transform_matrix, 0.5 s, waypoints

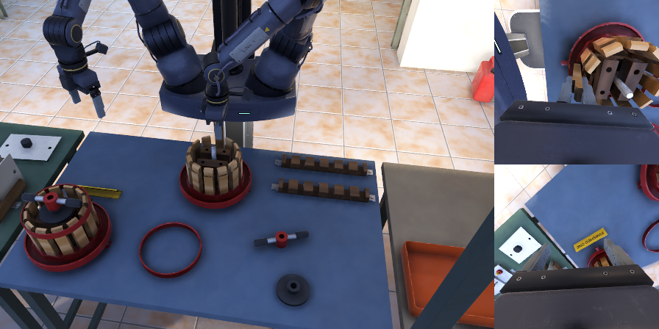R 342 -372 248, 0 0 -100, 56 83 0, 100. L 317 -8 144, 0 0 -100, 100 -9 0, 15. Base. Camera 1242 119 931, -71 -3 -70, -5 100 0
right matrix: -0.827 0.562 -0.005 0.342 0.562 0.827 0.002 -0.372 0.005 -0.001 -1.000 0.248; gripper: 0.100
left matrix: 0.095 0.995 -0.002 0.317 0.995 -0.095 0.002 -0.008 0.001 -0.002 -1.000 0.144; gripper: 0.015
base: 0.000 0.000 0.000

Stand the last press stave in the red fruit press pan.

right matrix: -0.821 0.571 -0.006 0.342 0.571 0.821 0.000 -0.372 0.005 -0.003 -1.000 0.248
left matrix: 0.095 0.995 -0.002 0.327 0.995 -0.095 0.002 -0.010 0.001 -0.002 -1.000 0.138; gripper: 0.000
